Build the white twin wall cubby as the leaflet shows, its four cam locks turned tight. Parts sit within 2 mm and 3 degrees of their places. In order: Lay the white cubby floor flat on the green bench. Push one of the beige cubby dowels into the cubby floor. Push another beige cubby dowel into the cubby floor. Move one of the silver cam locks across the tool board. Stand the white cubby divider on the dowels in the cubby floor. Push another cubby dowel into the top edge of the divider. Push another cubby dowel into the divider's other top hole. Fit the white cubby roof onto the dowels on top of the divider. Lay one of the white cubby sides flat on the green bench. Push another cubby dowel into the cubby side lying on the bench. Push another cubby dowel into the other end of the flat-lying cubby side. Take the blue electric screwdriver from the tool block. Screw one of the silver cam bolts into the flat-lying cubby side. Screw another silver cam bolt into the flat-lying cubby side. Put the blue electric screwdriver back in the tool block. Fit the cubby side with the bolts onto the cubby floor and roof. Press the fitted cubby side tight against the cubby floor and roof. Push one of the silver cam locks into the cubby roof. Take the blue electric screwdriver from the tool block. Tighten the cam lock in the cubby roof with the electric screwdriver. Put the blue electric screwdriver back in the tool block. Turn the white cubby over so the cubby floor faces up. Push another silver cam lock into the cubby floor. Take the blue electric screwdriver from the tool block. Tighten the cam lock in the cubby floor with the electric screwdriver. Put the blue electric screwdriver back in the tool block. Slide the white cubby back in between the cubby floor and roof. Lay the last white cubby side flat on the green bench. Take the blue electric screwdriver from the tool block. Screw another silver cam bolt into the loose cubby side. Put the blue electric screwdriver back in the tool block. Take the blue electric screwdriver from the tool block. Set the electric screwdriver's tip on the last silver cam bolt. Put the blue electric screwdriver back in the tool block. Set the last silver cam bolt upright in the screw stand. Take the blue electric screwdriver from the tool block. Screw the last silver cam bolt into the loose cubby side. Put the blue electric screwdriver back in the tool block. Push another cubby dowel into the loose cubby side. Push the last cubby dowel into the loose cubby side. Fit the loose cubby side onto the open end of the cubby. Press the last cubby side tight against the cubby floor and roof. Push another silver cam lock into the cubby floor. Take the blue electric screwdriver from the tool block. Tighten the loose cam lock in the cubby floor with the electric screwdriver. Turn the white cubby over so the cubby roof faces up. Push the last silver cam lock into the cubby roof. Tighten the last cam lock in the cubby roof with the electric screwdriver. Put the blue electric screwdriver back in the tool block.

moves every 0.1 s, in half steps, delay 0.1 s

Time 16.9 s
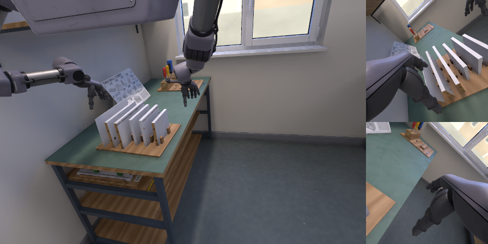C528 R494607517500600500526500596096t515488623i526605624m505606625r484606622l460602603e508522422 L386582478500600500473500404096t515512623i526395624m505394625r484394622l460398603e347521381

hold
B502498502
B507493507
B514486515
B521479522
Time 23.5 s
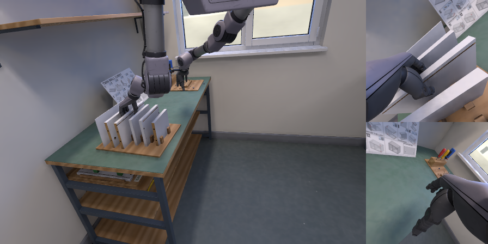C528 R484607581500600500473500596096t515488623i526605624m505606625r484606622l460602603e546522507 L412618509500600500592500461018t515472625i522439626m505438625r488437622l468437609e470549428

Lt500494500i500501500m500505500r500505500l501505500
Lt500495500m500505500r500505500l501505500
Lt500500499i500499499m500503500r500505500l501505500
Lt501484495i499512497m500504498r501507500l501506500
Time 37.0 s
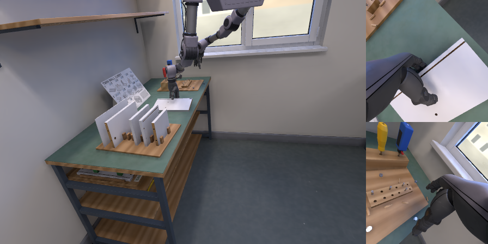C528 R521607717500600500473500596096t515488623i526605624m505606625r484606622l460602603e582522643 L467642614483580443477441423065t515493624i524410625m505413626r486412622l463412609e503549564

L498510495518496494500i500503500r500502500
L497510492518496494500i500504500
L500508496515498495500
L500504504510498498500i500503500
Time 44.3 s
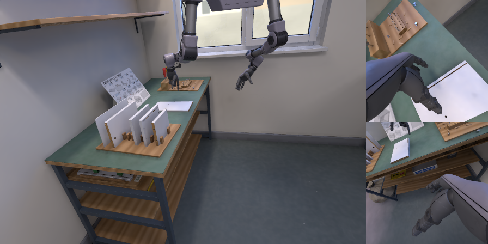C528 R601629616484563424424541551096t515488623i526605624m505606625r484606622l460602603e636546574 L470621625488589456477455414067t515511623i525401625m505456574r489460567l473462560e502548556

L504448584514496497500t500490501i499511499
L505444588517494496500t499489501i499511494
L503446586517496496500t499489497i499511489
L503446586517496496500t500489492i500510486
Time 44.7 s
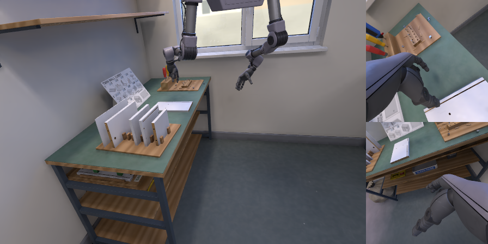C528 R600629616484563424424541551096t515488623i526605624m505606625r484606622l460602603e636546574 L470609644491594467479466409046t515498624i524417620m505456574r489460566l473462560e501548566

L505448587515496495500t501489487i500509490
L503448586514496497500t500490487i499509495
L503446586516496498500t500490491i499510499
L505446587517494496500t500490496i499511500
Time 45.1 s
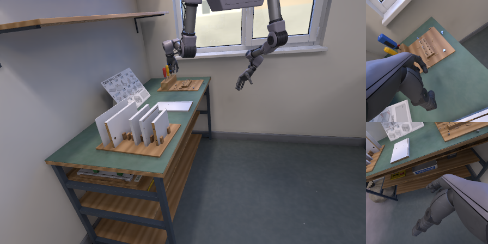C528 R600629616484563424424541551096t515488623i526605624m505606625r484606622l460602603e636546574 L471598663494597478481477405026t515484610i523429610m505456574r489460566l473462560e501547579

L504448584517494496500t500490499i499505500
L503446588517496496500t500490500i499505500
L503446586516496498500t500496500i500502499
L505446587516496498500t501496498i500509496m500500498r500500498l500500498
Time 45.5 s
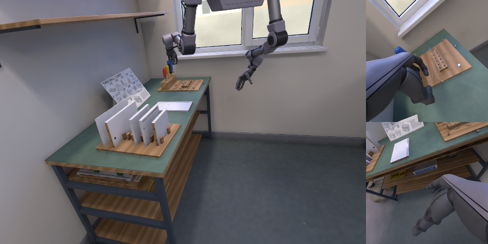C528 R600629616484563424424541551096t515488623i526605624m505606625r484606622l460602603e636546574 L472587682498599489484489402011t515473609i522436610m505456574r489460566l473462560e501544592

L504448584517496496500t500504500i500502500m500500499r500500499l500500499
L504450580517496496500t500501500m500500501l500500501
L502466553t499498500m500500501r500500501l500500501
L502488520504498500500
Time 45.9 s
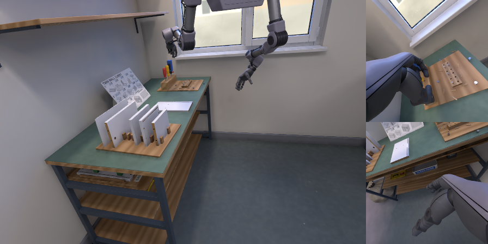C528 R600629616484563424424541551096t515488623i526605624m505606625r484606622l460602603e636546574 L473577698500600499486499401010t516473609i522439610m505456574r489460566l473463560e501540603

Lt501495498i500504498m500500499r500501500
L501502498t500498500i500499500m500500499r500501500
Li500499500m500500501r500501500
R500506500e500506500 L500506500m500500501r500499500e500506500
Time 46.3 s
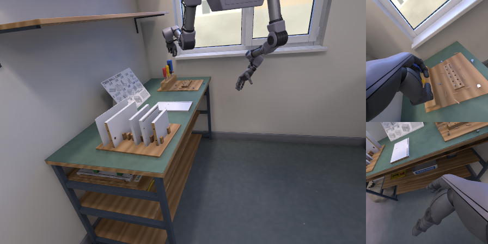C528 R600629616484563424424541551096t515488623i526605624m505606625r484606622l460602603e636546574 L473577699500600500487500401006t515469608i522439609m505456574r489461566l473462560e501540603

R500516500e500518500 L500516500r500499500e498518499
R500528500e500530500 L501530498e500530500
R500540500e499538502 L500540500e500538500
R500550500e498542506 L500550500e500542500
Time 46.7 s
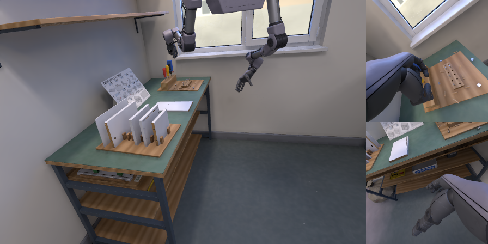C528 R601635616484563424424541551096t515488623i526605624m505606625r484606622l460602603e636552575 L473583699500600500487500401007t515469608i522438609m505456575r489460566l473462560e502545603

R500550500e498544506 L500550500e500544500
R500548500e499542502 L500546500e500542500
R500542500e500542500 L500540500e500542500
R500538500e501542498 L500540500e500542500
